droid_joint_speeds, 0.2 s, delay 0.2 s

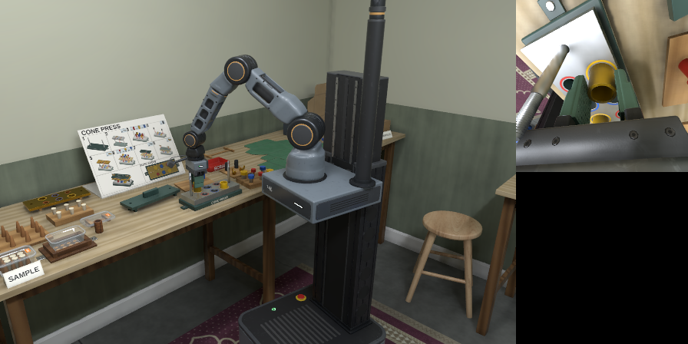R joints 54 44 105 1 31 -53, 326 -361 77, 1 0 -100, -3 -100 0, 31. Torso joints 547. Base. Camera 973 1133 733, -50 -79 -35, -85 53 -1

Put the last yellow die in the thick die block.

[0.00, 0.06, -0.02, 0.00, -0.04, 0.00, 0.99, 0.000, 0.000, 0.000, 0.00]
